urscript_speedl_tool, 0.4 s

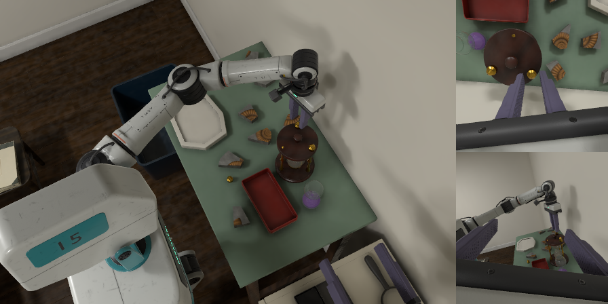R 176 921 211, -36 7 93, 87 38 31, 128. L 112 1157 669, 0 100 0, -62 0 78, 30. Base. Camera 1370, -7 89 44, 100 8 0

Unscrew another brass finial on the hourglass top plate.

speedl(in_tool([0.000, 0.000, 0.000, 0.00, 0.00, 0.00]), a=5) # right
rq_move(0) # right
speedl(in_tool([0.003, -0.002, 0.063, 0.00, 0.00, 0.62]), a=5) # left
rq_move(196) # left
set_base([0.000, 0.000, 0.000])
